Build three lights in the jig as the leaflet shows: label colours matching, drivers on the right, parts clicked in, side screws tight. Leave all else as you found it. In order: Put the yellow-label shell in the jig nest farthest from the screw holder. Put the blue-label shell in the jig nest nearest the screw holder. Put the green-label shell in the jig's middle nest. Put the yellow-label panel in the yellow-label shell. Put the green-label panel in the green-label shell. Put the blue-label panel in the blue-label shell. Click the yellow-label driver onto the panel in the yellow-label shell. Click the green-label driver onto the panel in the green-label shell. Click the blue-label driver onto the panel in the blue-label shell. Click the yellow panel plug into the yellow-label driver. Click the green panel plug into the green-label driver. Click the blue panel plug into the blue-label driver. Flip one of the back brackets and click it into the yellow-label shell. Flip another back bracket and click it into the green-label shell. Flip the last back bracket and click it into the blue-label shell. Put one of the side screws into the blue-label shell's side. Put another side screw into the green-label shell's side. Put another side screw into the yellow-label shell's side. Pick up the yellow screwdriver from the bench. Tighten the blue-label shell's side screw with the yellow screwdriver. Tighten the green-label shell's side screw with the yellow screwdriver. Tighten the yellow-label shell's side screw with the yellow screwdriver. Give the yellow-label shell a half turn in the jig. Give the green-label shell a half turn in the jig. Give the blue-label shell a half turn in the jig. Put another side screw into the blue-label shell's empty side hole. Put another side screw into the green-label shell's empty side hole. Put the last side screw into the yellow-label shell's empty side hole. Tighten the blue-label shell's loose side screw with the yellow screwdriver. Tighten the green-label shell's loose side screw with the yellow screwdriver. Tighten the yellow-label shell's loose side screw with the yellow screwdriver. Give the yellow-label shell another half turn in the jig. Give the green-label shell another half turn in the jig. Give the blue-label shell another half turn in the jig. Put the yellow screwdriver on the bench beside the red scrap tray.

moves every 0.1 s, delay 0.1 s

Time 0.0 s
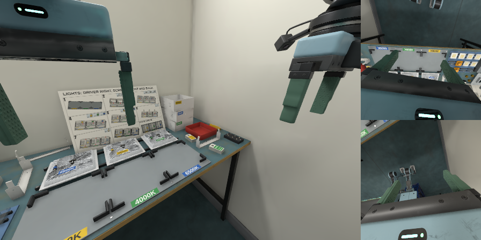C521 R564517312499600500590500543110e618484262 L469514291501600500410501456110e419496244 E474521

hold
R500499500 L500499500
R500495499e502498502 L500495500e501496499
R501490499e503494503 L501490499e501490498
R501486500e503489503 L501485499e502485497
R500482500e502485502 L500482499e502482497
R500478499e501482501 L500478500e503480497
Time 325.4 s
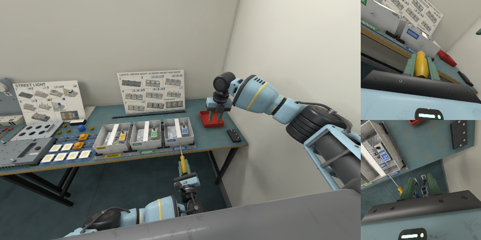C542 R547607375500600499600500498033e597559317 L504647338484500599596477515026e445617265 E492542

L499500504491501560500e499490514
L500500504491501560500
L500500504492501560500
L500500504492501560500
L500500504491501560500
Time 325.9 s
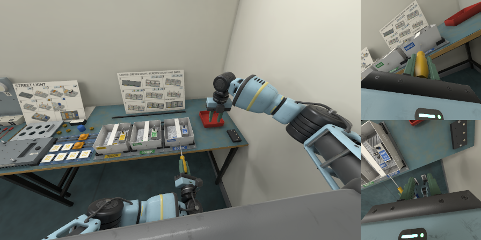C542 R547607375500600500600500498033e597559317 L504648339485499599562578510026e445613272 E492542

L500500503492500556500e503488516
L501500500495501535500
L501500495499501509500
L501500490503500480500
L501501486506500457500
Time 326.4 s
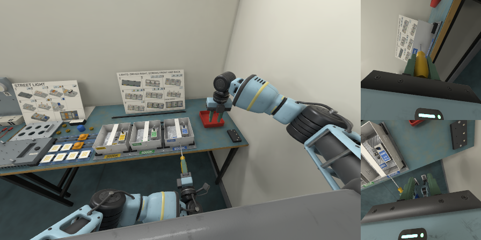C542 R547607375500600500600500498033e597559316 L505647337486500599509600502026e446609276 E492542

L501500491507500447500
L501499497508500445500
L500499500508500444500e499507488
L500501500508500445500
L500500500508500445500
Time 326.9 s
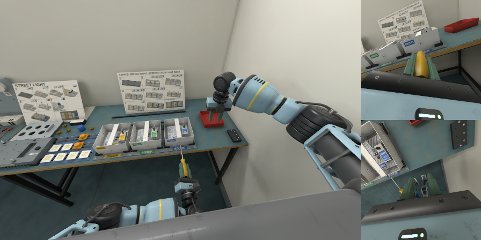C542 R547607375500600500600500498033e597559317 L505647334486500599588545513026e444615269 E492542

L500501499508500444500
L499499500508500444500e499506491
L500499500508500444500
L500500500508500444500
L500500500508500445500
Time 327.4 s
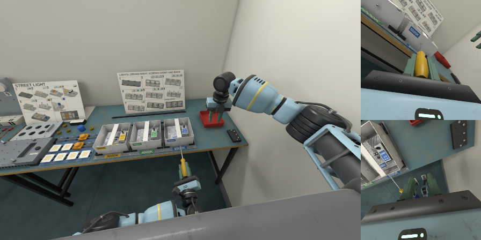C542 R547607375500600500600500498033e597559316 L505648334485500599582444512026e444619262 E492542

L500500500508500445500e500505492
L500500500508500444500
L500500500508500444500
L500499500508500445500
L500500499508501445500e500502493
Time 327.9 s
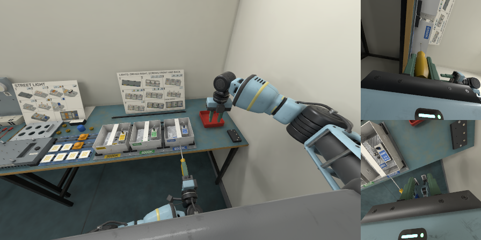C542 R547607375500600500600500498033e597559316 L505647334485500599483402498026e445622255 E492542

L500500500508500444500
L500500500508500444500
L500500500507500445500
L500500500508501445500e500503495
L500500500508500444500
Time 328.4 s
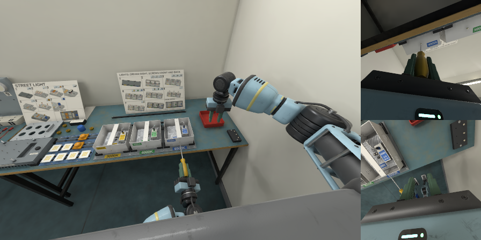C542 R547607375500600500600500498033e597559316 L505648334485500599407466486026e446624252 E492542

L500500500508500444500
L501499500508500444500e501502495
L500500500508500445500
L500500500508500447500
L500500500507500453500
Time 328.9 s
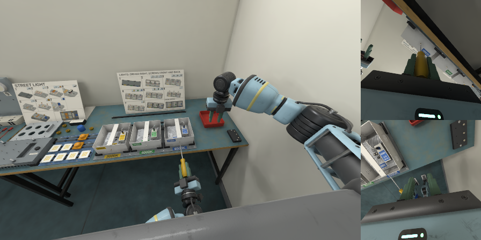C542 R547607375500600500600500498033e597559316 L505647334485500599418556488026e447625249 E492542

L500500500505500462500
L500500499504501474500
L500500500503500485500e499499501
L499500500501500493500
hold
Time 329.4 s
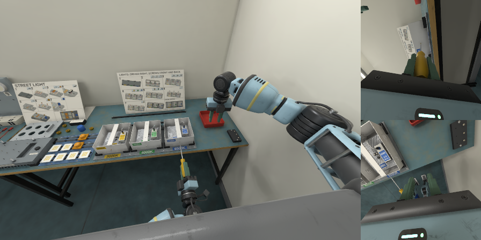C542 R547607375500600500600500498033e597559316 L505647334486500599459591494026e447625247 E492542

hold
hold
hold
L499500505
L499500510
L499500510
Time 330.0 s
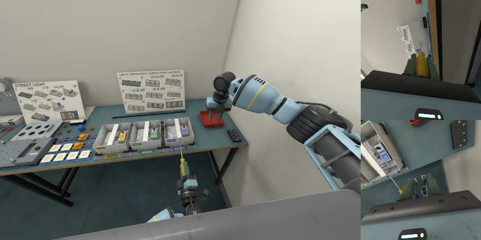C542 R547607375500600500600500498033e597559316 L505648336486500599459591494026e447625248 E492542

L499500507
L499500506
L499500506
hold
hold
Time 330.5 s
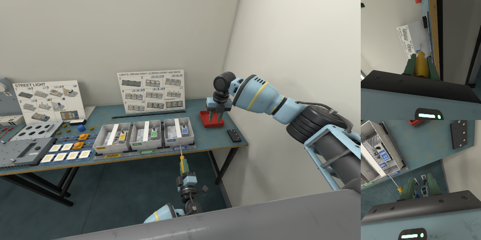C542 R547607375500600500600500498033e597559317 L504648339486500599459591494026e448624250 E492542

hold
L499499504497500524500
L499499504493500547500
L499499505492500557500e497496510
L499499505492500559500e496495512
L499499505492501560500e496496510
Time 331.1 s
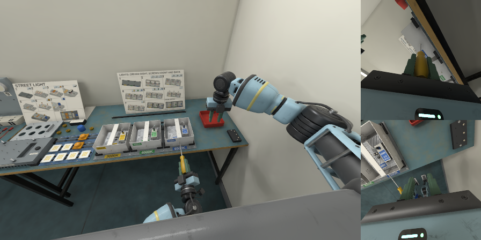C542 R547607375500600500600500498033e597559317 L504648339485500599418555488026e447624251 E492542

L499499505491501560500e497497509
L500499505491500561500e497496510
L500500505492501560500e498496511
L499500505492501560500e497496510
L499500504491501560500e497495511
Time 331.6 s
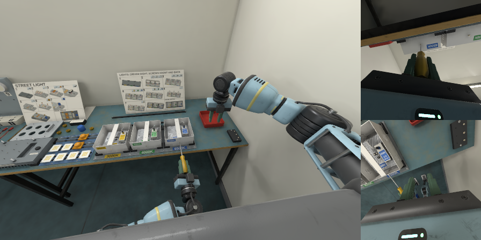C542 R547607375500600500600500498033e597559317 L504647339485500599421440488026e446622256 E492542

L500500504491501560500
L500500504491501560500
L500500504491500560500
L500500504491501560500e498494513
L499500504491501560500e497493515
